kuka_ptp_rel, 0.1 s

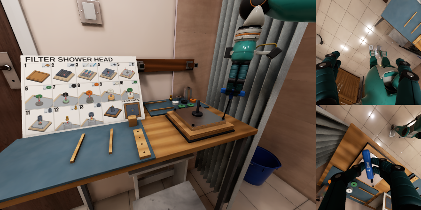R joints -41 71 59 125 90 -98 -88, 200 -524 153, 2 1 -100, -14 99 0, 10, tips 0 -14 145, 12 13 146, -12 15 146. L joints 123 76 -67 115 -54 104 -17, 342 184 389, 0 0 -100, 0 -100 0, 126, tips 0 75 145, 12 -74 147, -12 -74 147. Torso joints 465. Base. Head -52 22. Camera 165 -73 251, 58 -73 -37, -78 -62 0

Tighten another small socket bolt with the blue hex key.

R: PTP_REL {A1 0.16, A2 -0.28, A3 0.04, A4 0.20, A5 -0.06, A6 -0.06, A7 12.13}
R: GRIP(0.0)
